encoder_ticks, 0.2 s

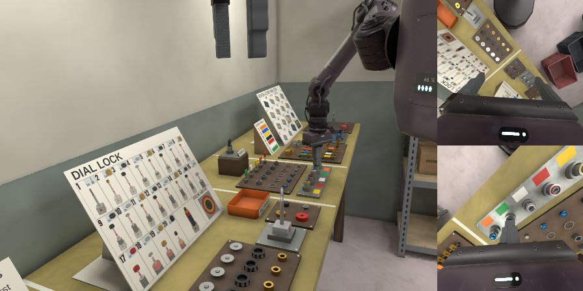R joints 61 136 -123 102 -34 10 134, -24 -599 50, 0 -1 -100, 98 20 0, 0. L joints 146 -11 -135 62 -77 73 147, 512 -2 475, 0 0 -100, 0 100 0, 110. Torso joints 797. Base. Camera 673 413 471, -28 -92 -27, -95 31 -6
2744,3595,649,3209,1661,2166,3569,0,3715,1924,513,2758,1172,2882,3725,110,797,0,0,2048

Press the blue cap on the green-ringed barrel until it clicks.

2729,3603,665,3225,1659,2164,3558,36,3718,1921,508,2756,1173,2888,3722,110,796,0,0,2048
